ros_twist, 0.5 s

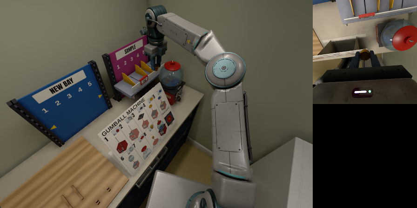R 588 336 364, 0 1 -100, 90 -44 0, 31. Base. Head 15 49. Camera -1 171 766, 64 18 -75, 27 -96 0

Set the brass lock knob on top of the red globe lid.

twist: {linear: {x: -0.002, y: 0.002, z: 0.001}, angular: {x: 0.00, y: 0.00, z: 0.00}}
gripper: {position: 0.000}
cmd_vel: {linear: {x: 0.001, y: 0.000}, angular: {z: -0.211}}
head: {pan: 0.00, tilt: 0.00}
